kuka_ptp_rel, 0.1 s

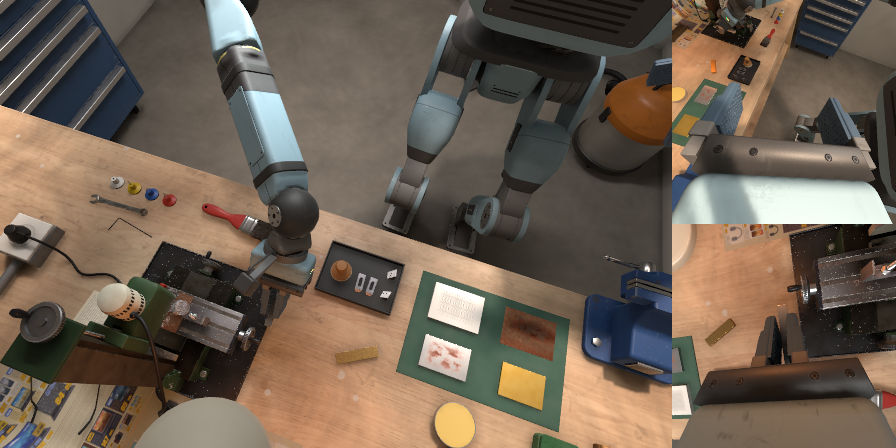R joints 75 44 -91 83 -135 48 57, 779 -329 120, 67 0 -74, 0 -100 0, 11. L joints 33 25 -16 139 -101 81 -5, 406 106 385, 20 -90 -37, -98 -21 -1, 94. Torso joints 388. Camera 880 -189 763, -39 -13 -91, -34 94 1

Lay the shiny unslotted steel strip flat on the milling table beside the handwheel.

R: PTP_REL {A1 0.11, A2 -0.62, A3 0.22, A4 -3.85, A5 2.68, A6 -1.89, A7 -3.76}
R: GRIP(0.0)
